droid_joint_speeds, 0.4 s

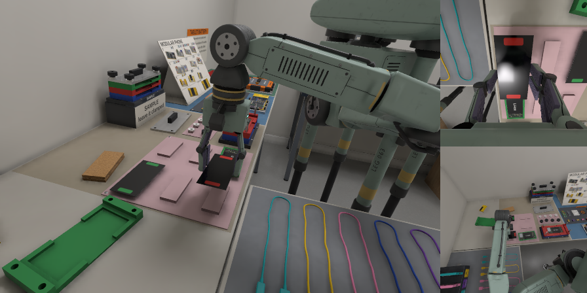R joints -71 104 72 118 -111 -99 83, 621 63 93, 0 0 -100, 72 -69 0, 62. Torso joints 605. Base. Camera 867 466 381, -45 -76 -46, -88 47 9

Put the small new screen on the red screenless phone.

[0.12, 0.18, -0.27, 0.35, -0.35, 0.05, -0.56, 0.52, 0.001, 0.000, 0.000, 0.000]
